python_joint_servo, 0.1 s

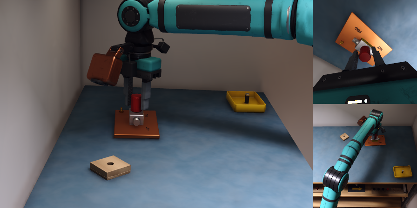R joints 31 37 57 0 85 -82, 874 -487 863, 0 0 -100, -77 64 0, 40. Camera 950 759 1278, -10 -94 -32, -100 9 4
arm.servo_j([0.540, 0.642, 1.003, 0.002, 1.489, -1.423])
arm.gripper.move(0.040)

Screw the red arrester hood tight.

arm.servo_j([0.540, 0.644, 1.000, 0.003, 1.492, -1.999])
